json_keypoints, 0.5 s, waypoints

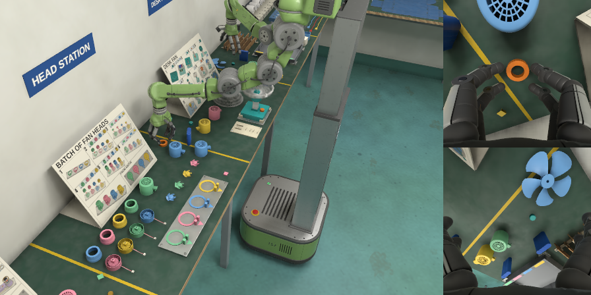R 553 -436 145, 0 0 -100, 70 -71 0, 126, tips 18 -97 130, 18 97 132, -18 97 132, -18 -97 132. L 567 357 36, 0 0 -100, 49 87 0, 39, tips 19 28 146, 18 -28 146, -18 -28 146, -18 28 146. Base. Camera -223 1602 1197, 28 -71 -64, -92 -39 3
{"right": {"points": [553.0, -435.7, 264.5, 502.2, -383.4, 144.5, 604.5, -487.7, 144.6], "thumb": [18.1, -96.6, 130.4], "index": [18.4, 97.4, 131.9], "middle": [-18.4, 97.0, 131.9], "ring": [-18.4, -97.4, 131.8]}, "left": {"points": [567.4, 357.3, 156.3, 582.0, 382.8, 36.2, 552.8, 331.3, 36.3], "thumb": [18.8, 27.5, 146.2], "index": [18.4, -27.7, 146.2], "middle": [-18.4, -27.6, 146.3], "ring": [-18.4, 27.9, 146.4]}, "base": [0.0, 0.0, 0.000]}

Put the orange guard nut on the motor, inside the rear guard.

{"right": {"points": [553.1, -435.7, 264.5, 502.3, -383.3, 144.5, 604.5, -487.6, 144.6], "thumb": [18.0, -96.6, 130.5], "index": [18.4, 97.8, 131.8], "middle": [-18.4, 97.9, 132.2], "ring": [-18.4, -98.1, 131.8]}, "left": {"points": [565.4, 359.9, 134.9, 580.1, 385.6, 14.9, 550.7, 333.8, 15.0], "thumb": [18.8, 27.5, 145.9], "index": [18.4, -27.3, 145.9], "middle": [-18.4, -28.2, 146.1], "ring": [-18.4, 28.0, 146.4]}, "base": [-0.1, -0.1, 0.000]}
